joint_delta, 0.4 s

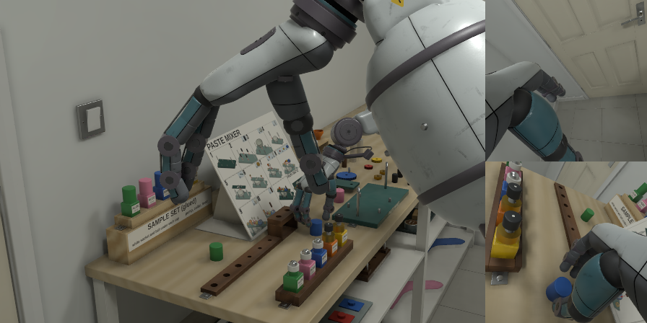R joints 78 102 -68 110 112 -36 -34, 543 -575 51, 0 0 -100, 86 51 0, 46, tips 21 25 153, 33 92 154, 9 92 155. L joints 117 55 -35 99 70 -112 29, 699 398 518, 0 0 -100, -100 0 0, 119, tips 21 14 152, 30 -130 154, 6 -130 154. Torso joints 397. Base. Camera 681 991 733, 4 -95 -31, -100 -3 -3

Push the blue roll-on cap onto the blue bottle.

R492493490496497516494487t500507500i500495500m500493500 B500500500
